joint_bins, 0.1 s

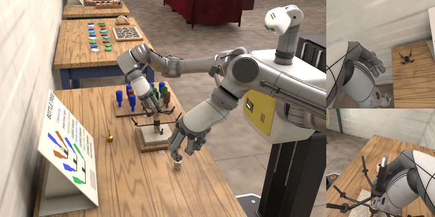R joints 48 55 -22 113 121 -95 -13, 484 -192 929, -44 3 -90, 2 100 2, 20, tips 15 29 134, 26 65 136, 7 67 135, -11 47 60. L joints 99 101 -72 112 -88 77 -121, 525 361 1111, 6 -17 -98, -94 -35 1, 45, tips 14 -20 134, 26 -81 136, 7 -81 135, -11 -44 71. Torso joints 594. Base. Camera 738 971 1577, -21 -85 -48, -97 23 1

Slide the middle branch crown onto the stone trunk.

128 128 128 128 128 128 128 53 128 126 128 128 129 128 128 129 128 128 128 128 127 126 122 136 130 115 125 114 128 128 128 128 128 128 128 128 128 128 128 128 129 128 128 128
